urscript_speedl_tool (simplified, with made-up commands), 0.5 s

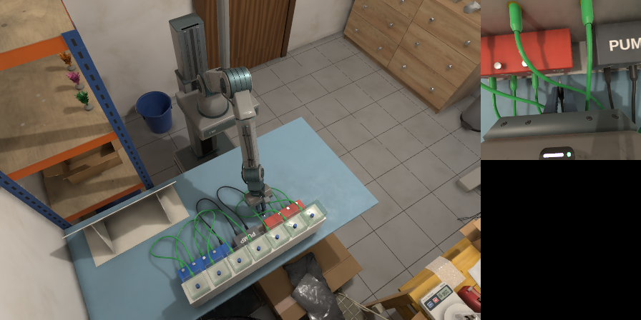R 116 1221 508, 21 92 -34, -85 0 -52, 11. Base. Camera 1266, 2 84 53, 100 -2 0

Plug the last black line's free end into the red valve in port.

speedl(in_tool([0.033, 0.001, 0.016, 0.00, 0.00, 0.00]), a=5)
rq_move(255)
set_base([0.000, 0.000, 0.000])
